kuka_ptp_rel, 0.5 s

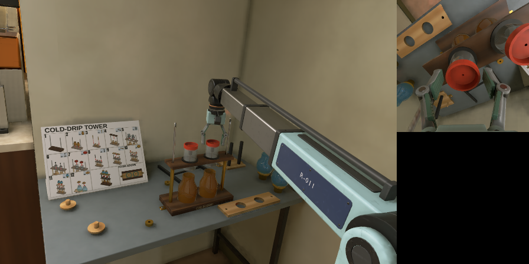R joints 13 96 172 172 0 -97 15, 829 -176 1027, 0 0 -100, 46 89 0, 69. Torso joints 673. Camera -78 466 1433, 81 -50 -32, -50 -86 9

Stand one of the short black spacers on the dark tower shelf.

PTP_REL {A1 -0.17, A2 3.08, A3 26.5, A4 26.5, A5 -0.99, A6 -0.15, A7 -0.24}
GRIP(58.7)
